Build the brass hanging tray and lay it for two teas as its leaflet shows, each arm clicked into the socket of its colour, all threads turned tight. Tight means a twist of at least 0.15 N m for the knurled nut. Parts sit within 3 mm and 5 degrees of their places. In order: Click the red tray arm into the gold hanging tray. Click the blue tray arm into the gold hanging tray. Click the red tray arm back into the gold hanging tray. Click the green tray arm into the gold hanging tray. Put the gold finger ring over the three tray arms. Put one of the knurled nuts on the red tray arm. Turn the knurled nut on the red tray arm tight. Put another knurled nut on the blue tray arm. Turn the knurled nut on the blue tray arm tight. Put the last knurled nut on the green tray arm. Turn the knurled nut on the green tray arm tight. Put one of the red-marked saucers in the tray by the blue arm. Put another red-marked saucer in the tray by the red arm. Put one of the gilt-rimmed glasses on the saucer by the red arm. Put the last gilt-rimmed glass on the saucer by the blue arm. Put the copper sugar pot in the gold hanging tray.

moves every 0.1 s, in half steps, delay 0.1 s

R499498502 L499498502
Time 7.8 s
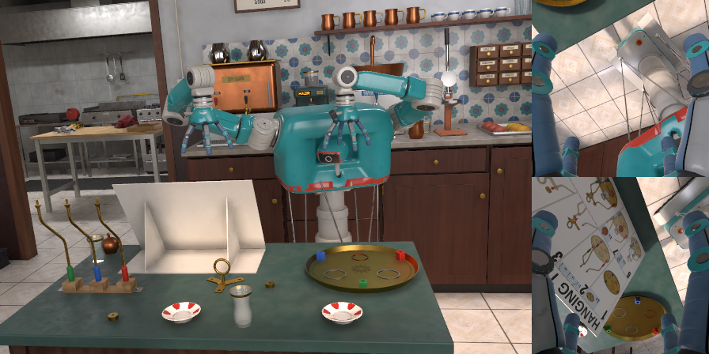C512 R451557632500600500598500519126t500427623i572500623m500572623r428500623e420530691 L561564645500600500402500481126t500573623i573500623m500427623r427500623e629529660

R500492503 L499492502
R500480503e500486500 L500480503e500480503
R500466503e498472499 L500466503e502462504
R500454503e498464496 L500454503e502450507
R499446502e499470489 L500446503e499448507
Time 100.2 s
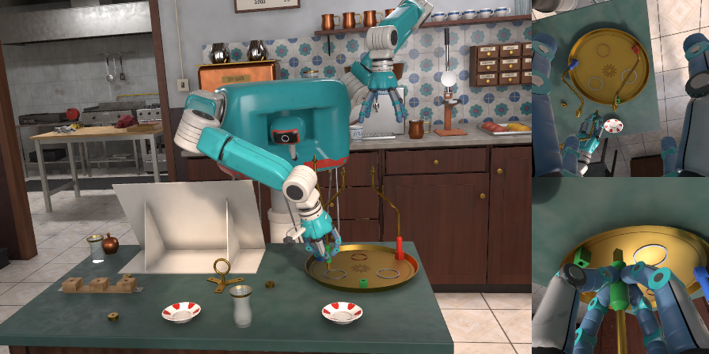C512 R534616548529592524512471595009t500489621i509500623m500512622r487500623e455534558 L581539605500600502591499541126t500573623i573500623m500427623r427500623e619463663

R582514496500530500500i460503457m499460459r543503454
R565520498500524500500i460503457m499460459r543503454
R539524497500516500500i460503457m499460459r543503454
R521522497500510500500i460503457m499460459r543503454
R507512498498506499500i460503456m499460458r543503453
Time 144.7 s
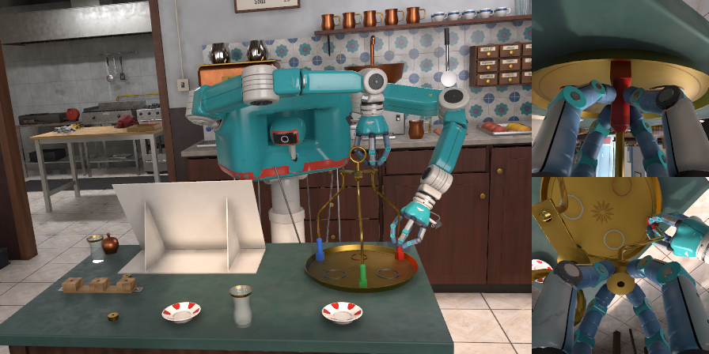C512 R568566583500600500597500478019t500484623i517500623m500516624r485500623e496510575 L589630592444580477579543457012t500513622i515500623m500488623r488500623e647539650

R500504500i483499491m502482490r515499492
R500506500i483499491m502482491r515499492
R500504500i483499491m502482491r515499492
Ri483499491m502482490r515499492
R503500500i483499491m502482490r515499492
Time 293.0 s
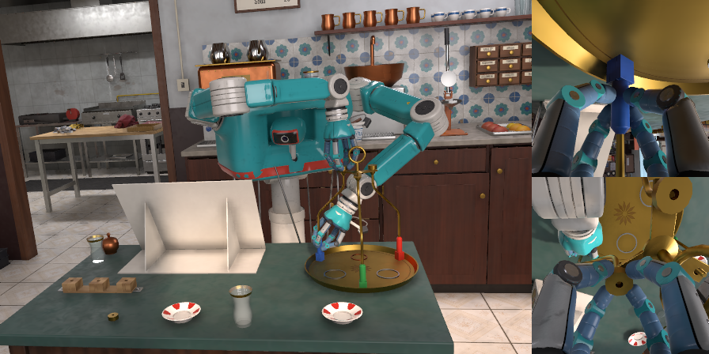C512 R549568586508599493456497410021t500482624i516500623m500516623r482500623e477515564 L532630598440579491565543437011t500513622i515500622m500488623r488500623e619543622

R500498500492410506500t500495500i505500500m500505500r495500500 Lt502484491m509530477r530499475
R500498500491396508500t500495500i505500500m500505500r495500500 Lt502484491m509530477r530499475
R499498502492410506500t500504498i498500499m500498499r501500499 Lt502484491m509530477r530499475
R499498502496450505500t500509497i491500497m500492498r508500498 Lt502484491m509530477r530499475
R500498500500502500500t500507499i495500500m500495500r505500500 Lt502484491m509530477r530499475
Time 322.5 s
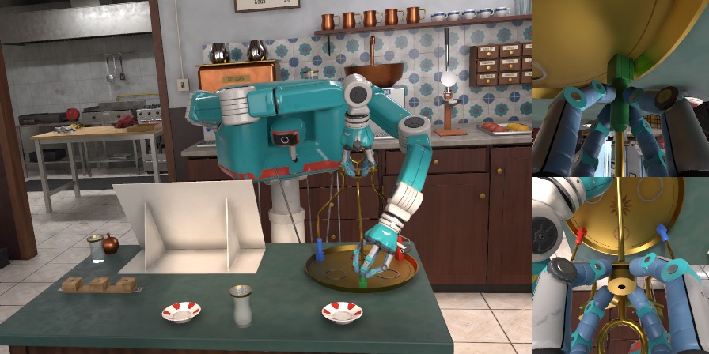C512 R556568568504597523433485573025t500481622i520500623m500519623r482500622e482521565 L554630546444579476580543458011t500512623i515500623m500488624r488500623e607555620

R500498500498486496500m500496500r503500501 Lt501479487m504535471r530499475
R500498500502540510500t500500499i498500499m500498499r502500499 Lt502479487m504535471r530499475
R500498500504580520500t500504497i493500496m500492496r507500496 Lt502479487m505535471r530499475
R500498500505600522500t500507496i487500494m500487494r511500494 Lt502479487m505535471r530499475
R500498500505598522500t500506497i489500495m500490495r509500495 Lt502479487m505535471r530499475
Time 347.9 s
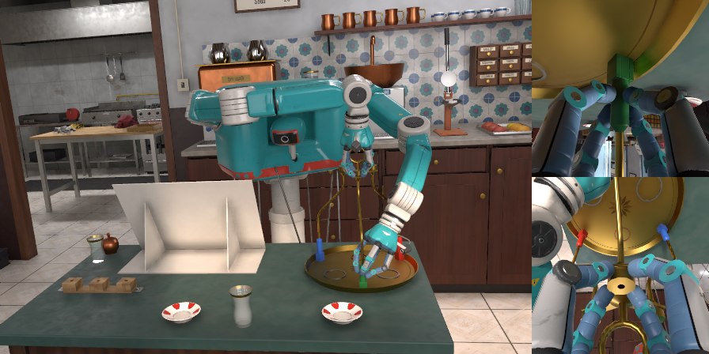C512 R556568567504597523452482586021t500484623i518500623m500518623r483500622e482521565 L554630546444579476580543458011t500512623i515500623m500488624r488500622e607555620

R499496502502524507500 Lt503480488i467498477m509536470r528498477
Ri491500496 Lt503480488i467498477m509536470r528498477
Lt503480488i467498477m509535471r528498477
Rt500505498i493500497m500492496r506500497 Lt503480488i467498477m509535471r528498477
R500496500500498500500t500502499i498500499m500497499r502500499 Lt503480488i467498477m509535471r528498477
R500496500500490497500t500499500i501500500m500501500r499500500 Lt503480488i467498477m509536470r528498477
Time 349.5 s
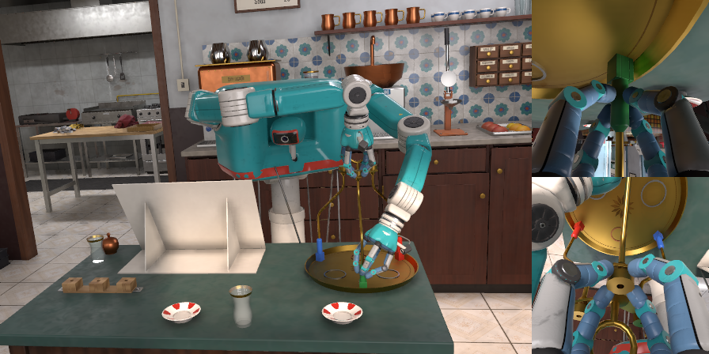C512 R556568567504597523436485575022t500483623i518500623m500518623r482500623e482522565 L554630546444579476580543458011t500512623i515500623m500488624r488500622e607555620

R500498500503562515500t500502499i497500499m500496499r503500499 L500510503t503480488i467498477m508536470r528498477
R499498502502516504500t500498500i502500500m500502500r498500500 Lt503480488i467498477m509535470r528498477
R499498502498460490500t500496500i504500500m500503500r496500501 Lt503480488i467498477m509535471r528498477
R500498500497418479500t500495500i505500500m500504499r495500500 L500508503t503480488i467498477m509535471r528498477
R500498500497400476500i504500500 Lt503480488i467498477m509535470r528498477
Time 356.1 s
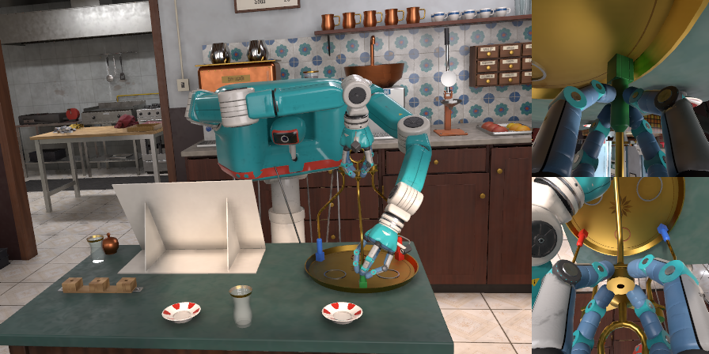C512 R556568567504597523452482586020t500484622i518500622m500517623r483500623e482522565 L554630546444580476580543458011t500512623i515500623m500488624r488500622e607555620

R500496500502514504500t500498501i502500501m500501501r498500501 Lt503481489i467498477m508535471r528498477
R499496502499460492500t500497500i503500500m500503500r496500500 Lt503481489i467498477m508536470r528498477
R499498502498420480500t500496500i504500500m500504499r495500500 Lt503481489i467498477m508536470r528498477
R500498500495400475500t500496500i504500500 Lt503481489i467498477m508536470r528498477
R500498500495402475500t500504501i496500501m500496500r503500501 Lt503481488i467498477m508535470r528498477
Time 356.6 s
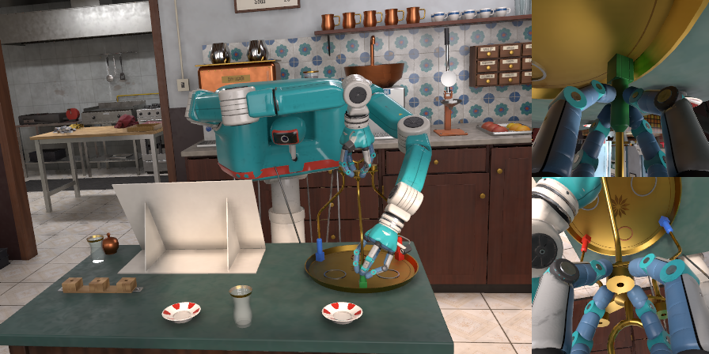C512 R556568567504597523449482584025t500481623i520500623m500519623r481500623e482521565 L554630546444579476580543458011t500513623i515500623m500488624r488500622e607555620

R500498500497438485500t500505500i496500500m500496500 Lt503481488i467498477m508535470r528498477
R500500500500486497500i495500500 Lt503481488i467498477m508535470r528498477
R500498500501540511500t500503498i495500498m500496498r504500498 Lt503481489i467498477m508536470r528498477
R500498500503582521500t500506496i491500495m500491495r509500495 Lt503481489i467498477m508536470r528498477
R500498500503600524500t500510495i486500493m500486493r514500493 Lt503481489i467498477m508535470r528498477
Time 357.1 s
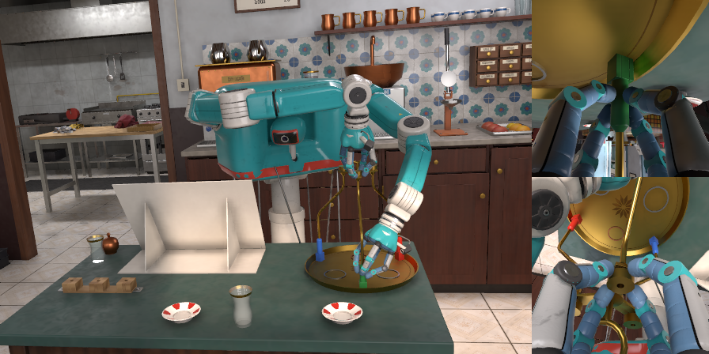C512 R556568567504597523423488563022t500483623i518500623m500518623r482500624e482522565 L554630546444579476580543458011t500512623i515500623m500488624r488500622e607555620

R499498502505598522500t500507497i489500495m500489495r510500495 Lt503481489i467498477m508535471r528498477
R500496503504562514500t500502500i497500499m500497499r503500499 Lt503481489i467498477m508535471r528498477
R500496500502514504500t500498501i502500501m500501501r498500501 Lt503481489i467498477m508536470r528498477
R500498500499460492500t500497501i503500501m500503500r497500501 Lt503481489i467498477m508536470r528498477
R499498502496420480500t500496500i504500500m500504500r496500500 Lt503481489i467498477m508536470r528498477
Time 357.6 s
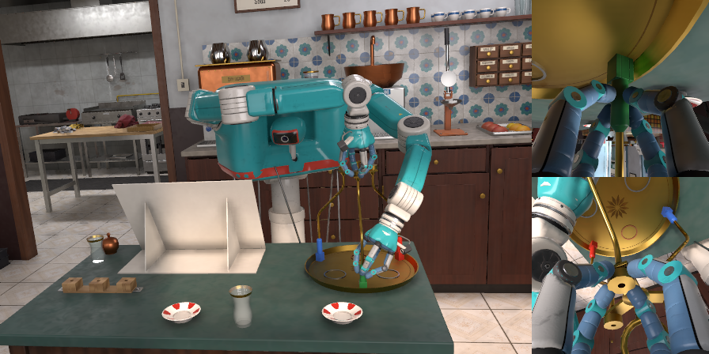C512 R556568567504597523476479595022t500483623i518500623m500518623r483500623e482520565 L554630546444580476580543458011t500513623i515500623m500488624r488500622e607555620

R499498502495400475500t500496500i505500500m500504500r495500500 Lt503481488i467498477m508535470r528498477
R500498500497402476500t500503500i496500500m500496500r503500500 Lt503481488i467498477m508535470r528498477
R500498500499438486500t500505498i493500498m500494498r507500498 Lt503481489i467498477m508536470r528498477
R500500500500486497500t500503500i497500500m500497500r503500500 Lt503481489i467498477m508536470r528498477
R500498500501540508500t500502499i497500499m500497499r502500499 Lt503481489i467498477m508535470r528498477
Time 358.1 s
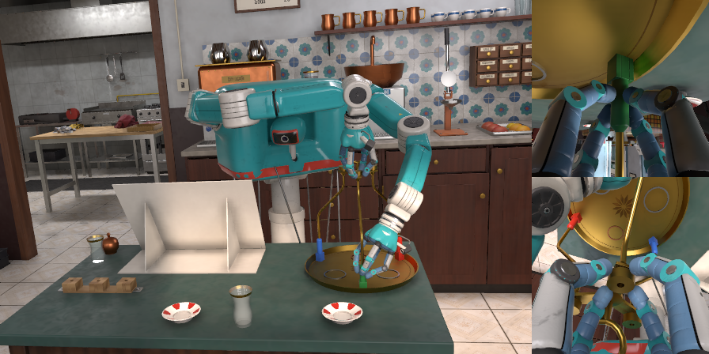C512 R556568567504597523416490554023t500482623i519500623m500518623r482500623e482522565 L554630546444579476580543458011t500512623i515500623m500488624r488500622e607555620

R500498500503582518500t500505498i492500497m500492497r507500497 Lt503481489i467498477m508535471r528498477
R500498500505600525500t500509496i486500494m500487494r513500494 Lt503481489i467498477m508535470r528498477
R500498500505598525500t500509496i486500493m500486493r514500493 Lt503481489i467498477m508536470r528498477
R502498501503562515500t500509496i486500493m500486493 Lt503481489i467498477m508536470r528498477
R499498502500524506500 Lt503481488i467498477m508535470r528498477
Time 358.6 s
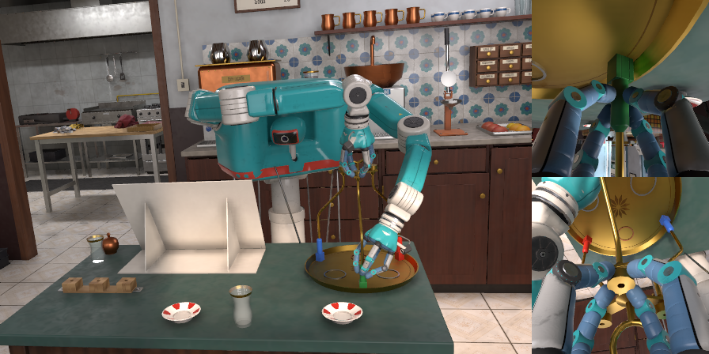C512 R556568567504597523469479593020t500484622i517500623m500517623r484500622e482520565 L554630546444579476580543458011t500513623i515500623m500488624r488500622e607555620

Ri486500493m500485492 Lt503481488i467498477m508535470r528498477
Rr513500494 Lt503481489i467498477m508536470r528498477
Rt500507497i489500495m500489495r510500496 Lt503481489i467498477m508536470r528498477
R500496500501498498500t500502499i496500499m500496499r503500499 Lt503481489i467498477m508535470r528498477
R500498500501490498500t500499500i501500500m500501500r499500500 Lt503481489i467498477m508535471r528498477
R500498500499456489500t500498500i502500500m500502500r498500500 Lt503481489i467498477m508535470r528498477
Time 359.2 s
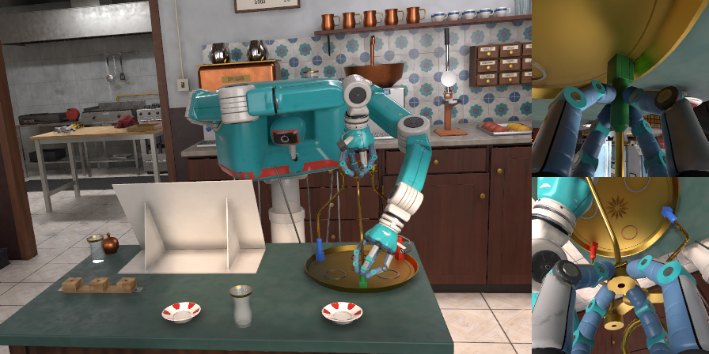C512 R556568567504597522479479595020t500484622i517500623m500517623r484500622e482520565 L554630546444579476580543458011t500512623i515500623m500488624r488500622e607555620

R499498502496420480500t500497500i503500500m500503500r497500500 Lt503481489i467498477m508536470r528498477
R499498502495400478500t500497500i503500500m500503500r497500500 Lt503481489i467498477m508536470r528498477
R500498500495402478500t500503501i497500500m500497500r502500501 Lt503481489i467498477m508536470r528498477
R500498500497440485500t500504499i493500498m500493498r505500499 Lt503481489i467498477m508535470r528498477
R500498500500486497500t500508497i487500495m500487495r511500496 Lt503481488i467498476m508535470r528498476
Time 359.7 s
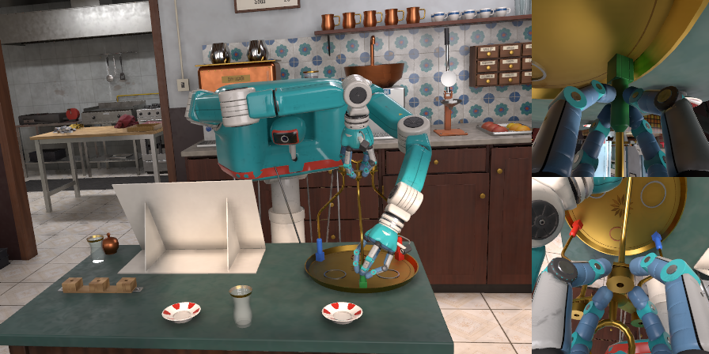C512 R556568567504597523421489560026t500481623i520500623m500520623r481500623e482522565 L554630546444579476580543458011t500513623i515500623m500488624r488500622e607555620

R500498500502540510500t500509495i485500493m500486493r514500493 Lt503481489i467498477m508535470r528498477
R500498500504580520500e500500500 Lt503481489i467498477m508536470r528498477
R499498502505600522500i485500492m500486493 Lt503481489i467498477m508536470r528498477
R502498501505598522500t500506497i488500494m500489495r510500495 Lt503481489i467498477m508535471r528498477
R502498501503562515500t500502500i496500499m500496499r503500499 Lt503481489i467498477m508535471r528498477
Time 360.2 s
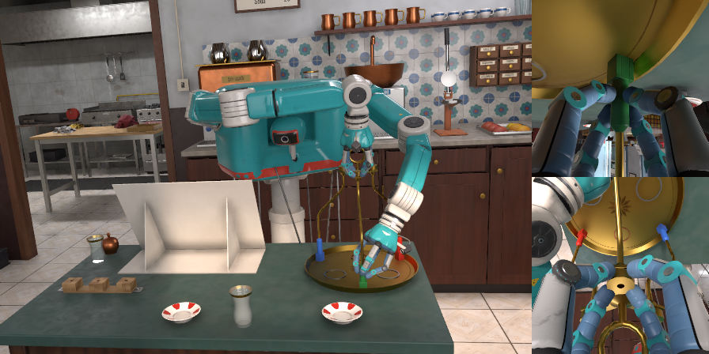C512 R556568567504597523452482586019t500484622i517500623m500517623r484500622e482522565 L554630546444579476580543458011t500513623i515500623m500488624r488500622e607555620

R500496500502514504500t500499501i502500501m500501500r499500501 Lt503481489i467498477m508536470r528498477
R499496502499460492500t500497500i503500500m500502499r497500500 Lt503481489i467498477m508536470r528498477
R499498502497420482500t500497499i504500499m500503499r496500500 Lt503481489i467498477m508536470r528498477
R500500500495400475500i503500500 Lt503481489i467498477m508535471r528498477
R500498500495402475500t500503501i497500501m500497501r503500501 Lt503481489i467498477m508535471r528498477
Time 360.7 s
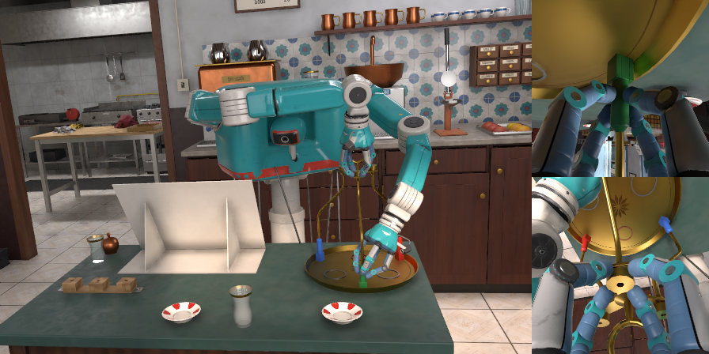C512 R556568567504597523449482584024t500481622i519500623m500519622r481500622e482522565 L554630546444579476580543458011t500513623i515500623m500488624r488500622e607555620

R500498500497440485500t500502500i494500499m500495499r505500499 Lt503481489i467498477m508536470r528498477
R500498500500486497500t500506498i488500495m500489496r511500496 Lt503481489i467498477m508536470r528498477
R500498500502540510500t500499500i498500499m500499500r501500500 Lt503481489i467498477m508536470r528498477
R500498500503580521500t500504499i493500498m500494498r506500498 Lt503481489i467498477m508535470r528498477
R500498500505600525500t500508497i487500494m500488494r512500494 Lt503481488i467498477m508535470r528498477
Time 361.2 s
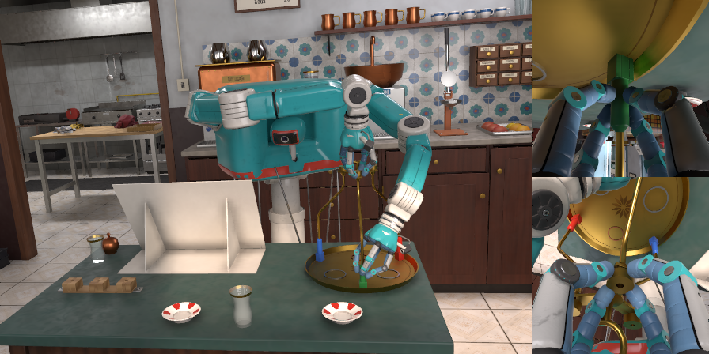C512 R556568567504597523423488563021t500483622i518500623m500517623r483500622e482523565 L554630546444579476580543458011t500513623i515500623m500488624r488500622e607555620

R502498501505598522500t500508497r512500495 Lt503481489i467498477m508536470r528498477
R502498501501562514500t500502499i496500498m500496498r503500498 Lt503481489i467498477m508536470r528498477
R500498500500514503500t500498500i502500500m500502500r498500501 Lt503481489i467498477m508536470r528498477
R500498500499460492500t500496500i504500500m500503500r496500501 Lt503481489i467498477m508535470r528498477
R499498502497420482500t500496500i504500500m500503500r496500501 Lt503481489i467498477m508535470r528498477
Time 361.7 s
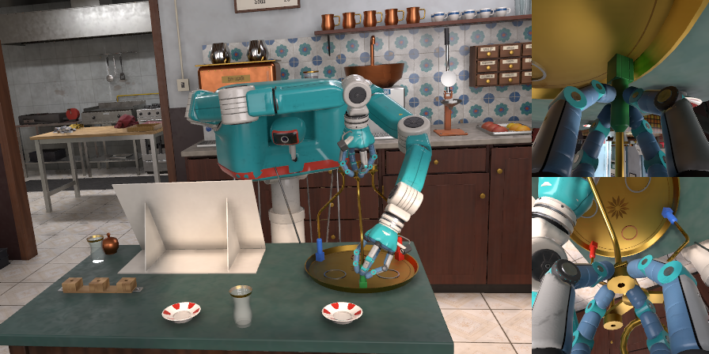C512 R556568567504597522476479595021t500483622i518500623m500518623r483500622e482520565 L554630546444580476580543458011t500513623i515500623m500488624r488500622e607555620

R499498502497400476500 Lt503481489i467498477m508536470r528498477
R500498500497402476500t500503501i496500500m500496500r503500500 Lt503481489i467498477m508536470r528498477
R500498500497440485500t500503501 Lt503481489i467498477m508536470r528498477
R500498500500486497500t500503501m500496500r504500500 Lt503481489i467498477m508535470r528498477
R500498500502540510500t500500499i498500499m500498499r502500499 Lt503481489i467498477m508535471r528498477
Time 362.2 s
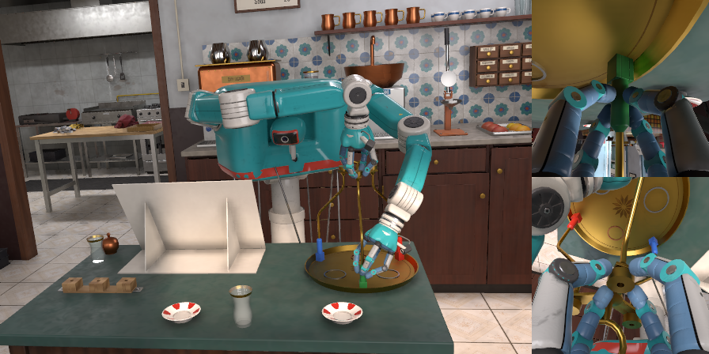C512 R556568567504597523416491554023t500482623i519500623m500518623r482500623e482523565 L554630546444579476580543458011t500513623i515500623m500488624r488500622e607555620

R500498500503580521500t500504497i493500496m500493496r507500496 Lt503481489i467498477m508536470r528498477
R500498500503600524500t500507496i489500494m500489494r511500494 Lt503481489i467498477m508536470r528498477
R500498500503598524500t500505498i492500496m500492496r508500496 Lt503481489i467498477m508536470r528498477
R500498500504562514500t500501501i498500500m500498500r502500500 Lt503481488i467498477m508535470r528498477
R500496500500516503500t500498501i503500501m500502501r498500501 Lt503481489i467498477m508535470r528498477
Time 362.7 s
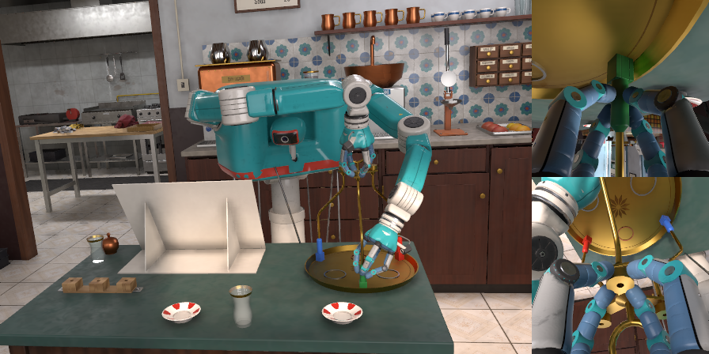C512 R556568567504597523468480593020t500483622i517500622m500516622r484500622e482521565 L554630546444580476580543458011t500513623i515500623m500488624r488500622e607555620

R500498500498460490500t500496501i504500501m500504501r496500501 Lt503481489i467498477m508535470r528498477
R500498500497418482500t500495500i505500500m500505500r495500500 Lt503481489i467498477m508536470r528498477
R500500500497400476500t500497500i504500500r496500500 Lt503481489i467498477m508536470r528498477
R500498500497404476500t500505500i496500500m500496500r504500500 Lt503481489i467498477m508536470r528498477
R500498500497440485500t500505500i496500500m500495500r504500500 Lt503481489i467498477m508535471r528498477
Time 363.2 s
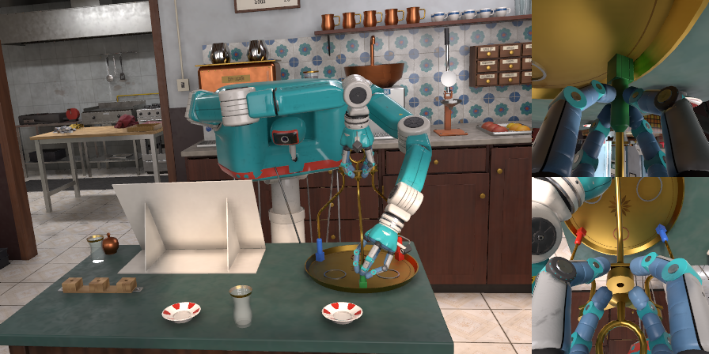C512 R556568567504597523433485573030t500478623i521500623m500521623r479500623e482522565 L554630546444579476580543458011t500513623i515500623m500488624r488500622e607555620

R500498500498486496500t500505500r505500500 L500510503t503481489i467498477m508535470r528498477
R499498502502538510500t500502499i498500499m500497499r503500499 Lt503481489i467498477m508536470r528498477
R500498500504580520500t500505497i492500496m500492496r508500496 Lt503481489i467498477m508536470r528498477
R500498500503600524500t500510495i486500493m500486493r514500493e498498499 Lt503481489i467498477m508536470r528498477
R500498500503598524500t500511495i484500492m500484492r515500492 Lt503481489i467498477m508535470r528498477
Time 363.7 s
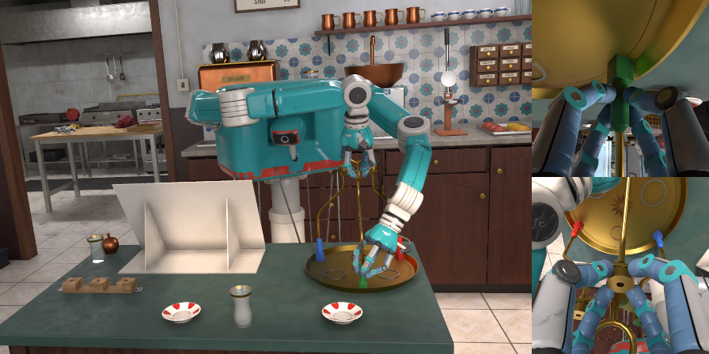C512 R556568567504597523436485575021t500483623i518500623m500517623r483500623e482522565 L554630546444579476580543458011t500513623i515500623m500488624r488500622e607555620

R500498500503564515500 Lt503481489i467498477m508535471r528498477
Ri485500493 Lt503481489i467498477m508536470r528498477
R500498500500496500500 Lt503481489i467498477m508536470r528498477
Lt503481489i467498477m508536470r528498477
Lt503481489i467498477m508535470r528498477
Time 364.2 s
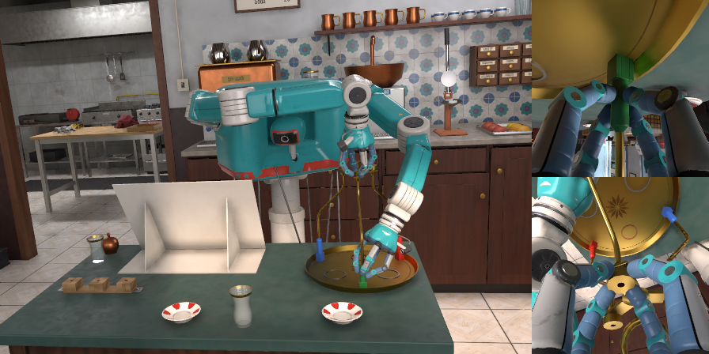C512 R556568567504597522476479595020t500483622i517500622m500516623r484500622e482521565 L554630546444579476580543458011t500513623i515500623m500488624r488500622e607555620

Lt503481489i467498477m508535470r528498477
Lt503481489i467498477m508536470r528498477
Rt500508496i488500494m500488494r511500495 Lt503481489i467498477m508536470r528498477
Rt500503499i495500498m500495498r504500498 Lt503481489i467498477m508536470r528498477
R499498502501496498500t500499500i501500500m500501500r499500500 Lt503481489i467498477m508535470r528498477
R497500500501472493500t500498500i502500500m500502500r498500500 Lt503481489i467498477m508535470r528498477
R497500500499444486500t500497500i503500500m500503500r497500500 Lt503481489i467497477m508535470r528498477
R500500500497428482500t500497500i504500500m500504500r497500500 Lt503481489i467497477m508536470r528498477
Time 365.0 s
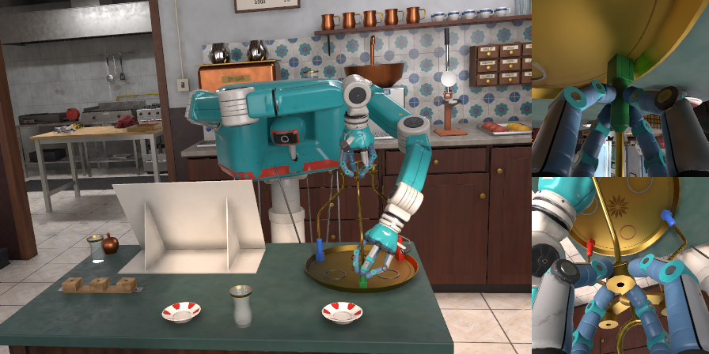C512 R556568567504597523466480592023t500482623i519500623m500518623r482500622e482522565 L554630546444579476580543458011t500513623i515500623m500488624r488500622e607555620

R502498501496428483500i502500500m500503500 Lt503481489i467497477m508536470r528498477
R500498503488452492500t500498500i502500500m500503500r498500500 L500508503t503481489i467497477m508536470r528498477
R500496503479482500500t500503500i498500500m500497500r502500501 Lt503481489i467497477m508535470r528498477
R499494502485498503500t500504500i496500500m500495500 Lt503481489i467497477m508535471r528498477
R500496500493502502500t500504500i493500500r504500500 Lt503481489i467497477m508535470r528498477
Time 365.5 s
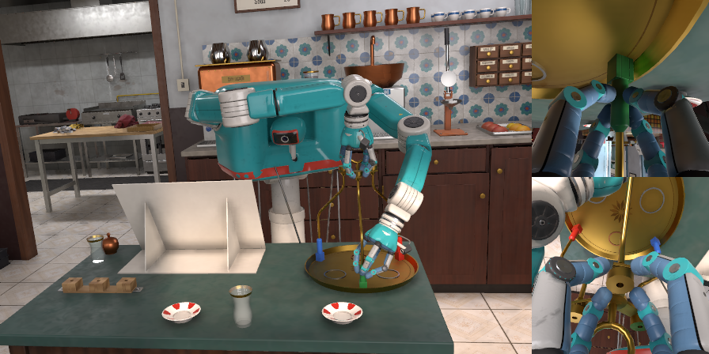C512 R556568568503599516426491567029t500479623i522500623m500521623r480500623e482521565 L554630546444579476580543458011t500513623i515500623m500488624r488500622e607555620

Rt500499500i496500500m500495500r505500500 Lt503481489i467497477m508536470r528498477
R500498500500500500500t500499500i496500500m500495500r505500500 Lt503481489i467497477m508536470r528498477
Rt500510496i488500494m500487494r513500494 Lt503481489i467497477m508536470r528498477
Rt500520490i474500484m500474483r526500483 L500510503t503481489i467497477m508535470r528498477
Rt500521488i472500481m500472480r528500480 Lt503481489i467497477m508535470r528498477
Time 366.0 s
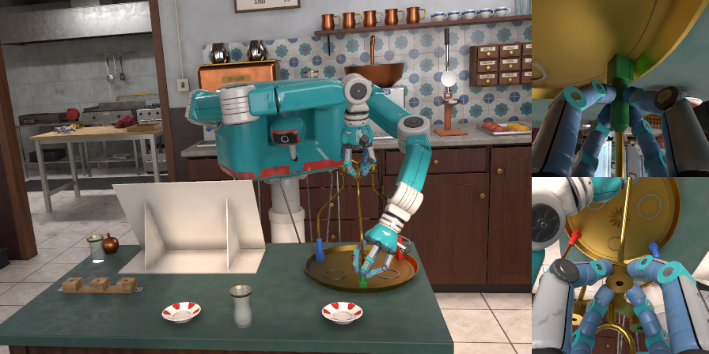C512 R556568568502599513426493567020t500482623i517500623m500516623r484500623e482520565 L554630546444579476580543458011t500513623i515500623m500488624r488500622e607555620

R500498500t500520488i472500481m500472480r529500480 Lt503481489i467497477m508536470r528498477
Rt500523485i468500476m500468475r532500475 Lt503481489i467497477m508536470r528498477
R500496500500508500500t500525483i466500473m500465471r535500471 Lt503481489i467497477m508536470r528498477
R500496500500518503500 Lt503481489i467497477m508535470r528498477
R500496500502524504500 L500508503t503481489i467497477m508535470r528498477
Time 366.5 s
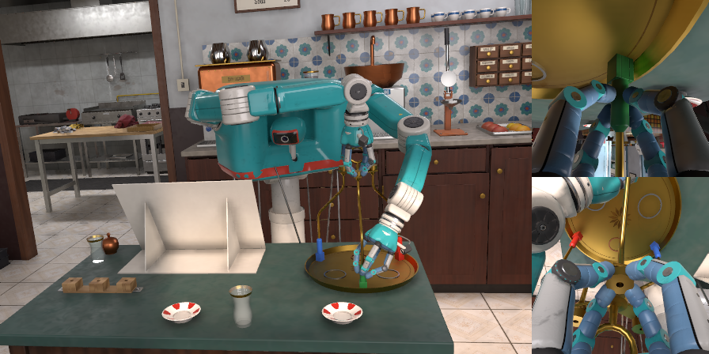C512 R556568568502599513430493571017t500484622i515500622m500515622r485500622e482521565 L554630546444579476580543458011t500513623i515500623m500488624r488500622e607555620

R500496500502526504500t500523485i468500476m500467474r533500475 Lt503481489i467497477m508536470r528498477
R500496500500526503500i468500475m500467473r533500474 Lt503481489i467497477m508536470r528498477
R500496500500526503500t500524484i466500473m500465471r534500472 Lt503481489i467497477m508535470r528498477
R500496500500518503500 Lt503481489i467497477m508535471r528498477
Lt503481489i467497477m508536470r528498477
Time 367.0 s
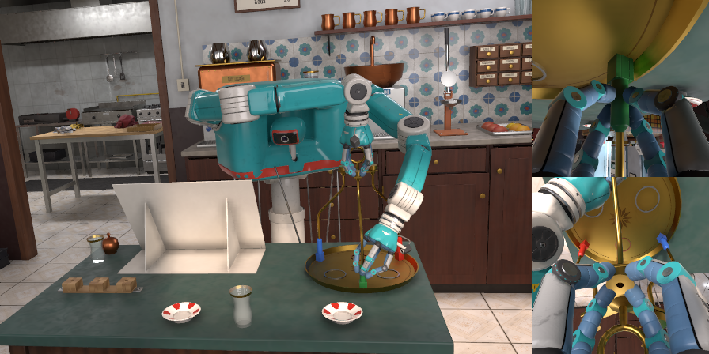C512 R556568567502599513447490584017t500484622i515500622m500515622r485500622e482520565 L554630546444580476580543458011t500513623i515500623m500488624r488500622e607555620

Lt503481489i467497477m508536470r528498477
Lt503481489i467497477m508536470r528498477
Lt503481489i467497477m508535470r528498477
R500496500500508500500 Lt503481489i467497477m508535470r528498477
R500496500502514501500i467501474r534501473 Lt503481489i467497477m508536470r528498477
R500496500502516501500 Lt503481489i467497477m508536470r528498477
R500496500500514503500i467501474r534501473 Lt503481489i467497477m508536470r528498477
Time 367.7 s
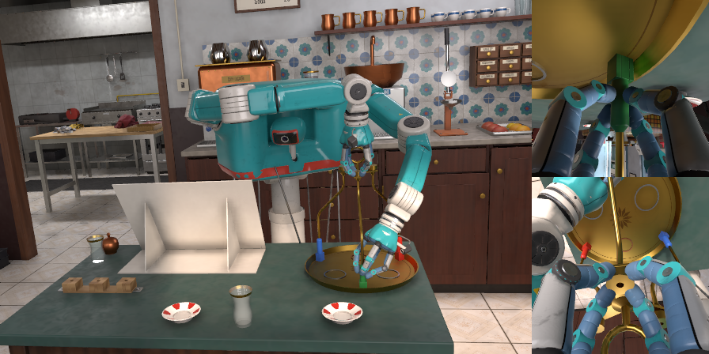C512 R556568567502599513452490587017t500484621i515500622m500515622r485500622e482520565 L554630546444580476580543458011t500513623i515500623m500488624r488500622e607555620

Ri467501474r534501473 Lt503481489i467497477m508535471r528498477
Ri467501474r534501473 Lt503481489i467497477m508535470r528498477
Ri467501474r534501473 Lt503481489i467497477m508536470r528498477
Ri467502474r534502473 Lt503481489i467497477m508536470r528498477
Ri467502474r534502473 Lt503481489i467497477m508536470r528498477
R499496502501498498500i467502474r534502473 L500504503t503481489i467497477m508535470r528498477
R499496502501494498500i467502474r534502473 L500502503t503481489i467497477m508535470r528498477
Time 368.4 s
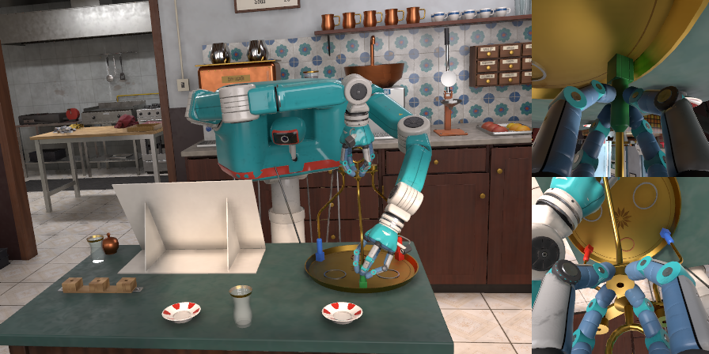C512 R556568567502599513457489590017t500484621i515500622m500515622r485500622e482520565 L554630546444579476580543458011t500513623i515500623m500488624r488500622e607555620

R500496500500494500500i467502474r534502473 L499500504t503481489i467497477m508535471r528498477
Rt500520488i472502481m500470478r529502480 Lt502484491i472498482m506532476r524498482
Rt500508496i488501494m500487493r512501494 Lt501494497i488499495m503513493r510499494
Rt500499500i501500500m500501500r499500500 Lt500501500i501500500m500499500r499500500
Rt500498500i502500500m500502500r498500500 Lt500502500i502500500m500498500r498500500
Rt500497500i502500500m500502500r497500500 Lt500503500i504500500m500497500r497500500
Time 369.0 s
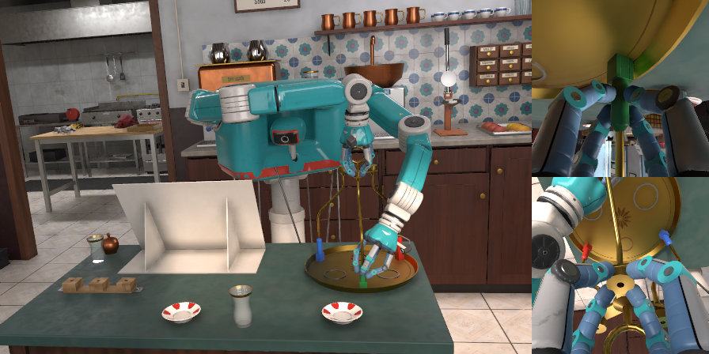C512 R556568567502599513454490588020t500483622i517500622m500517623r483500623e482520565 L554630546444579476580543458015t500514623i515500623m500486624r486500623e607555620

Rt500496500i503500500m500503500r497500500 Lt500504500i505500500m500497499r497500499
Rt500497500 Lt500512500i511500500m500487499r489500500
Rt500499500m500502499 L499498502t500512500i509500500m500488499r488500500
Rt500499500i502500500m500503499r497500500 Lt500508500m500491500r491500501
Rt500498501i503500500m500503500r497500500 Lt500502500m500496500
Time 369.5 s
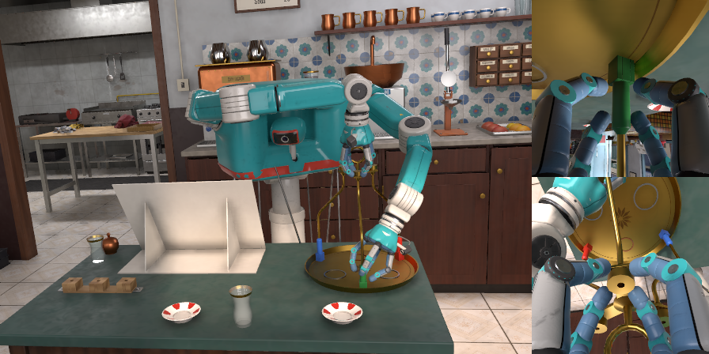C512 R556568567502599513454489588027t500479622i520500622m500520623r480500623e482520565 L554631546444579476580543457037t500526623i525500623m500475623r476500623e607555620

Rr497500500
Rt500498501i502500501m500502501
hold
hold
Rt500499500i501500500
hold
R499498504
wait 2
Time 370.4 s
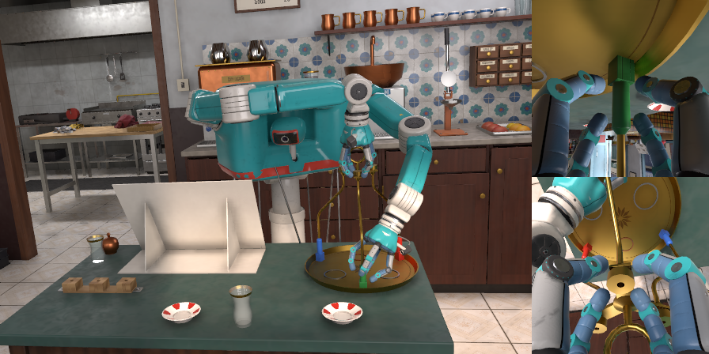C512 R556568568502599513454489588033t500476623i524500623m500523623r477500623e482520565 L554631546444579476579543457040t500527623i527500623m500473623r473500623e607555620

hold
R497490500498494499500 L507488504t500501500i501500500m500499500r499500500
R498482499500488497500 L513478506
R498472496500488497500 L519468508
R498464493498488499500 L524464512
R498454490498488499500 L527458515
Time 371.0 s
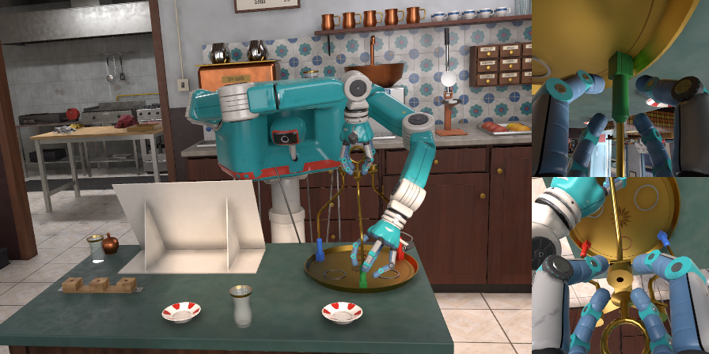C512 R555565567503599513448490585033t500476623i524500623m500523623r477500623e482518565 L556627547444579475580543457042t500528623i528500623m500472623r473500623e611552621

R495450490501490498500 L530454518
R479460485 L535456517503500497500
R459480478500500500500t500495500i504500500m500505500r495500500 L544460519505498494500
R434508473497508500500t500487500i513500500m500513500r487500500 L561466524506496487500
R414530471497514500500t500480500i520500500m500521500r479500500 L580472529510492479500
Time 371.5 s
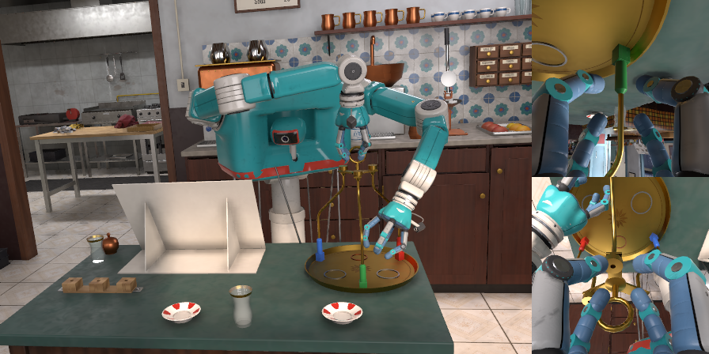C512 R551556562503599513443491582035t500475623i525500623m500524623r476500623e478514565 L566617551446581476581542459042t500528623i528500623m500472623r473500623e622542624

R407542470497518500500t500475500i526500500m500526500r474500500 L588478533514490475500
R407546470499520502500t500475500i527500500m500527500r473500500 L588486533515490473500
R410550473497520503500 L586490532516490472500
R410550473496522502500m500511499 L586492529516490472500
R411550474497522500500 L584490527518488473500
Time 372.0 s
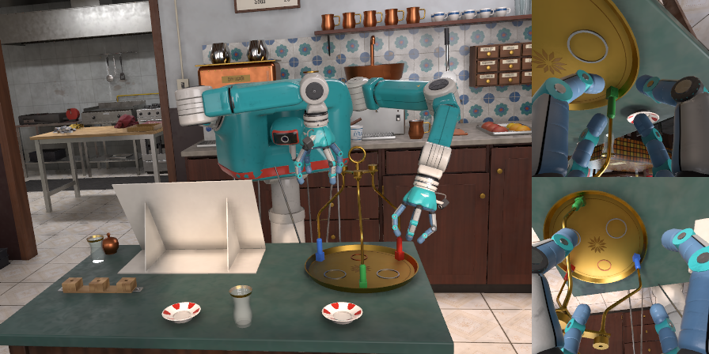C512 R528567554504599510457492590100t500443623i557500624m500556624r444500624e454519559 L589612559467593483592527470042t500528623i528500623m500472623r472500623e630528628

R410550473499524502500 L585492530518488473500
R411550474497524503500 L589492531518490473500
R411550474497526503500 L590492530516492475500
R411550474497526503500 L580492526514492480500
R411550474496526502500 L564492523510494485500
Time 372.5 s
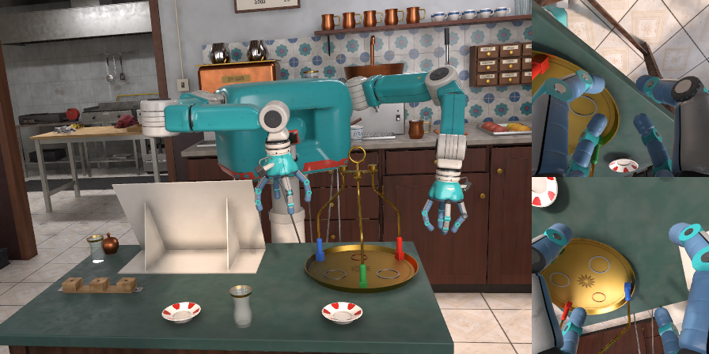C512 R504581546504600507478494597107t500440623i560500623m500560623r440500623e431525560 L613611567492600496598507482042t500528623i528500623m500472623r472500623e632520631

R411550474496524502500 L548494517506496492500
R411550474497524503500 L534496513503498497500
R411550474497526503500 L519498508501500498500
R411550474497526503500
R410550473497524503500
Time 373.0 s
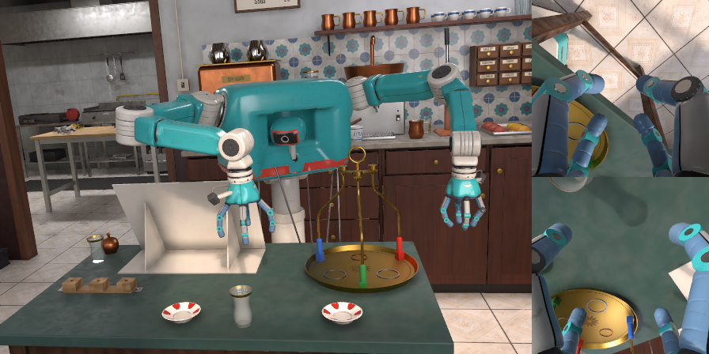C512 R481596538504600503502497600107t500440623i561500623m500561623r440500623e414529567 L626610571499600501599501486042t500528623i528500623m500472623r472500623e635519633

R410550473497522503500
R411550474497522503500
R413552476497520503500
R414556474497518503500
R419560475497518503500
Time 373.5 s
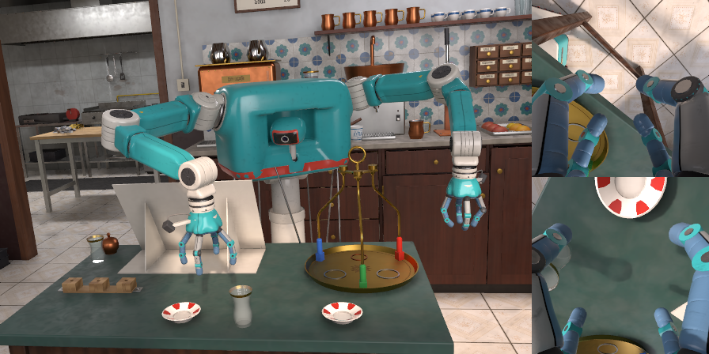C512 R457610531502600501523499597107t500440623i561500623m500561623r440500623e403532573 L626610571499600502599501486042t500528623i528500623m500472623r472500623e635519633

R432556481499514502500
R451550487499510502500
R470540492
R484530497
R493516499
